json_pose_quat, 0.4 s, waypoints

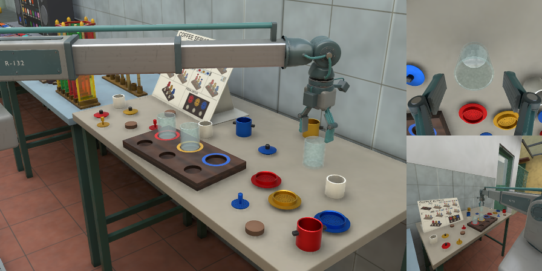R 825 -527 96, 0 0 -100, 0 -100 0, 76. Base. Camera -66 -1235 585, 53 74 -41, 81 -59 -2
{"arm": {"position": [0.825, -0.527, 0.096], "rotation": [0.001, -1.000, 0.000, -0.001], "gripper": 0.076}, "base": [0.000, 0.000, 0.000]}

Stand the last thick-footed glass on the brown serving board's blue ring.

{"arm": {"position": [0.825, -0.527, 0.063]}}
